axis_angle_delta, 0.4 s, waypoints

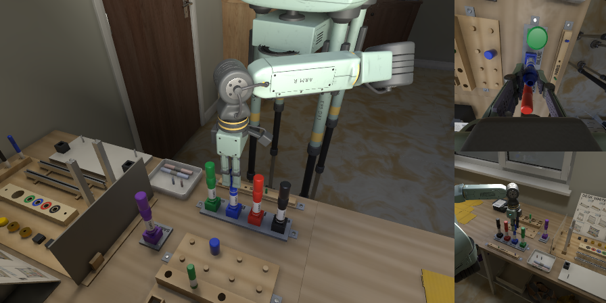R 616 86 895, 0 0 -100, -95 -32 0, 23. Base. Camera 1020 357 1355, -64 -46 -62, -57 82 -2

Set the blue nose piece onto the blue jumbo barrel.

position: -0.2 0.2 -1.5; gripper: 0.0
